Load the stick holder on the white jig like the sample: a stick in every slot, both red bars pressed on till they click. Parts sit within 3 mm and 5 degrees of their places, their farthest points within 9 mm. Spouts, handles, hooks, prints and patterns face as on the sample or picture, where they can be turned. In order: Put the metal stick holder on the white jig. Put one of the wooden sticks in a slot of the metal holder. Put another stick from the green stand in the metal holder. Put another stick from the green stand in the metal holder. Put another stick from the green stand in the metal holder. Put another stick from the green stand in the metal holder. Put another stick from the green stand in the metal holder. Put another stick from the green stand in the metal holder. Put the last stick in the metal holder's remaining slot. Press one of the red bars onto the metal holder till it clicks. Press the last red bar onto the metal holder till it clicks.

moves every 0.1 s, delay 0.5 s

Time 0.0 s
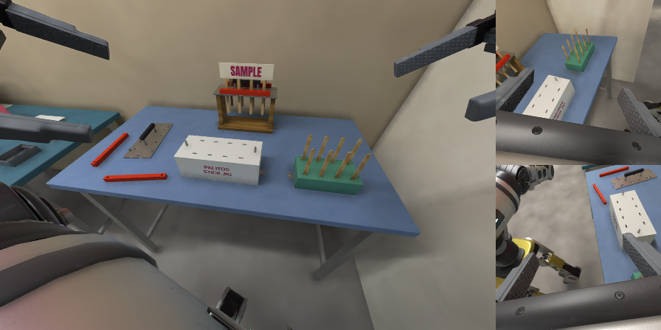C545 R555516300414551507509500600110e621536245 L465517300584543534515542410110e392560279 E527545

hold
B500500502
B500500507
B500500514
B500500521
B500500527
B500500534
B500500540
R499500500 L499500500 B500500546
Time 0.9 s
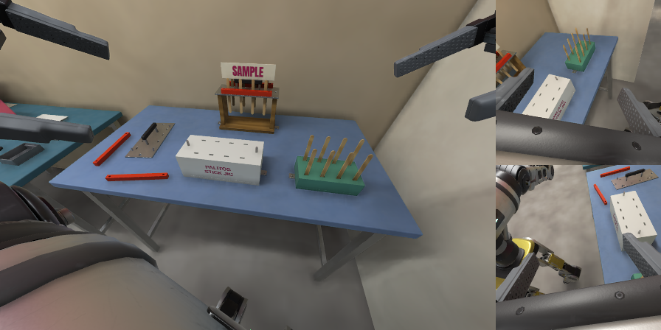C545 R555516300414551507509500600110e621536245 L465517300584543534515542410110e392560279 E527545

B500500552
B500500558
B500500562
R500500501 B500500566
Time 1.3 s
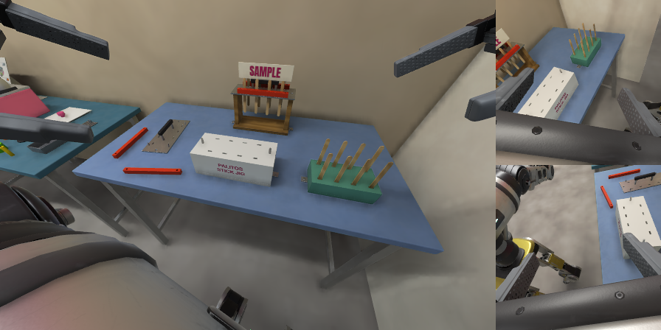C545 R555516300414551507509500600110e621536243 L465517300584543534515542410110e393560281 E527545

B500500570
R499500500 B500500574
B500500577
B500500579
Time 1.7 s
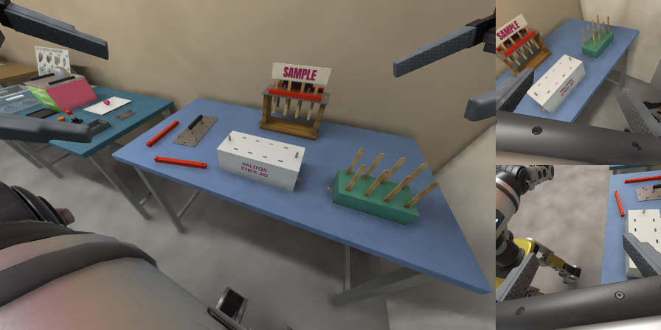C545 R555516300414551507509501600110e622536242 L465517300584543534515542410110e394560281 E527545

L500500499 B500500581
B500500582
B500500583
B500500583
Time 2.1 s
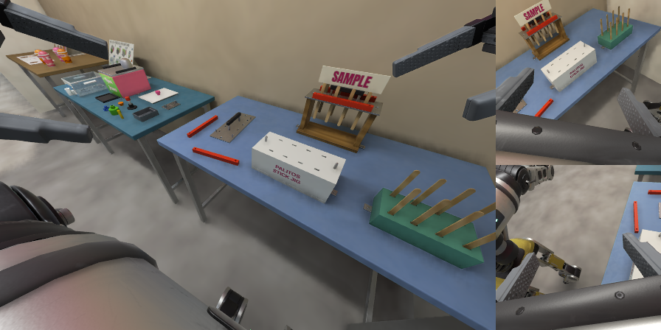C545 R554516300414551507509501600110e621536242 L465517300584543534515542410110e394560282 E527545

B500500583
B500500582
B500500580
B500500578
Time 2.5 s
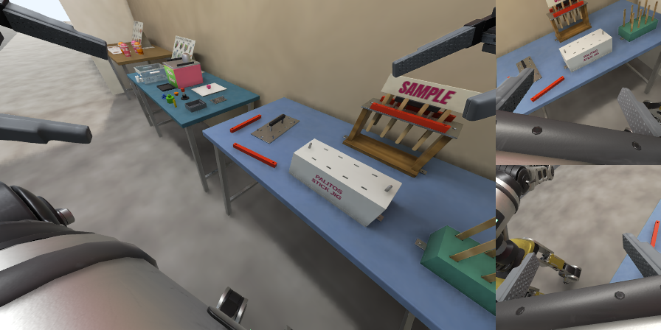C545 R554516300414551507509501600110e622536242 L464517300584543534515542410110e394560282 E527545

B500500576
B500500572
B500500568
B500500564
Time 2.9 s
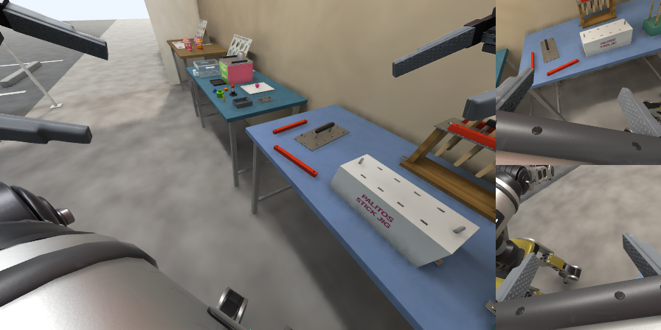C545 R554516300414551507509501600110e622536242 L464517300584543534515542410110e394560282 E527545

B500500559
B500500554
R501500500 B500500549
B500500543
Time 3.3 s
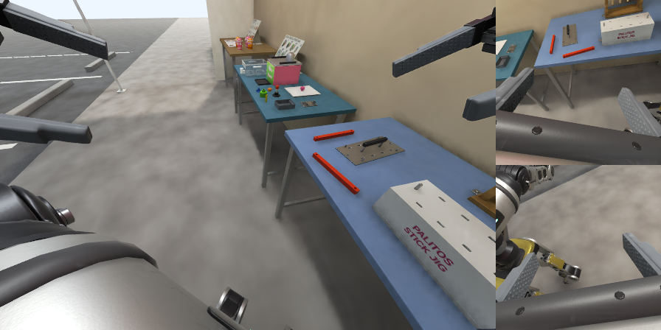C545 R554516300414551507509501600110e621536242 L464517300584543534515542410110e394560282 E527545

B500500537
L501500501 B500500531
B500500524
B500500517
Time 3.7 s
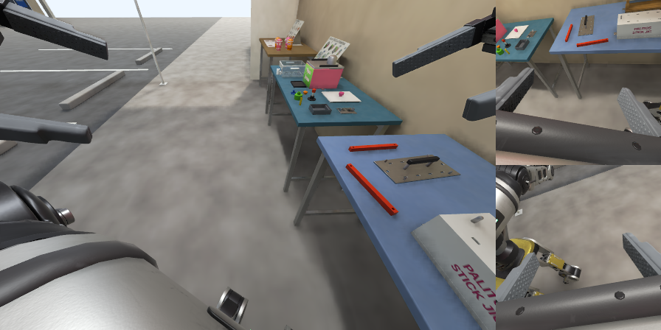C545 R554516300414551507509501600110e621536243 L465517300584543534515542410110e393560281 E527545

R501500499 B500500510
B501500504
B508500500
B521500499
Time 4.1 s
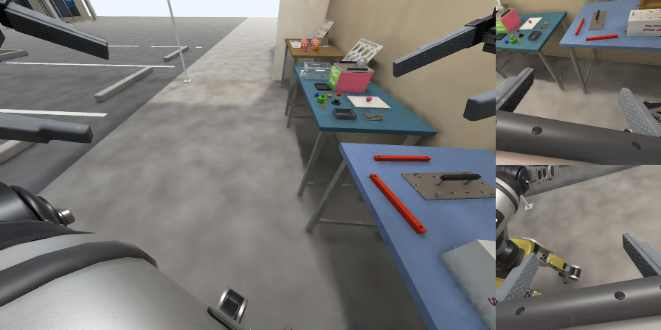C545 R555516300414551507509501600110e621536244 L465517300584543534515542410110e393560280 E527545

B536500500
B548500500
B555500500
B559500500
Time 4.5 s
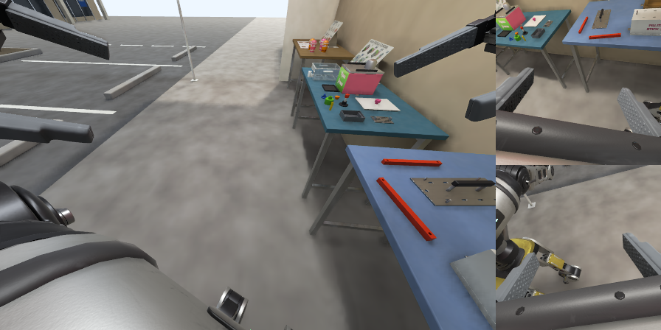C545 R555516300414551507509500600110e621536245 L465517300584543534515542410110e392560279 E527545

B560500500
B556500500
B549500500
B539500500
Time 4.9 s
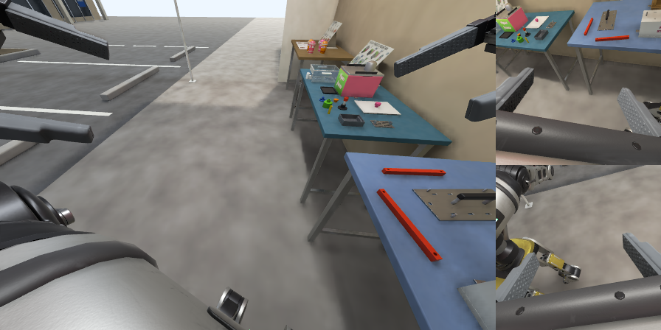C545 R555516300415551508509500600110e620536242 L465517300584543534515542410110e391560276 E527545

B527500500
B513500500
B502500497
B498500491
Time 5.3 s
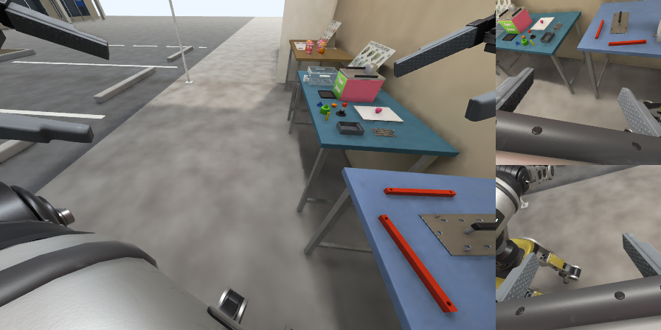C545 R555516300414551507509501600110e620536242 L465517300584543534515542410110e391560276 E527545

B499500483
B500500474
B500500466
L501500500 B500500459
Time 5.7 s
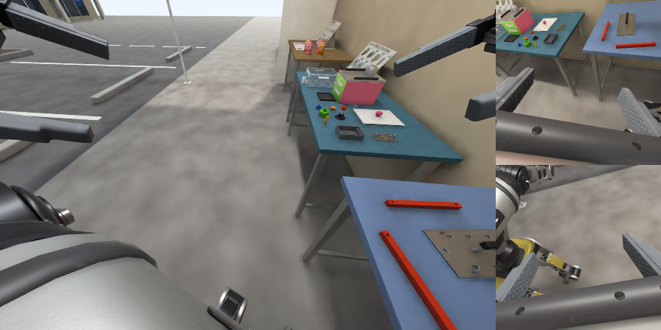C545 R555516300414551507509501600110e621536245 L465517300584543534515542410110e392560278 E527545

L501500500 B501500452
R501500500 B501500445
B500500439
B500500434
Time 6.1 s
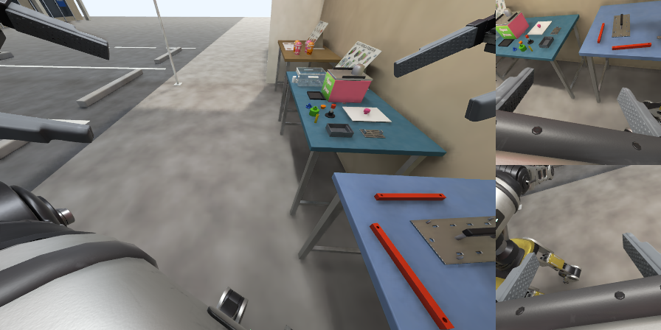C545 R555516300414551507509501600110e621536247 L465517300584543534515542410110e391560277 E527545

B500500430
B500500426
B500500423
B500500420
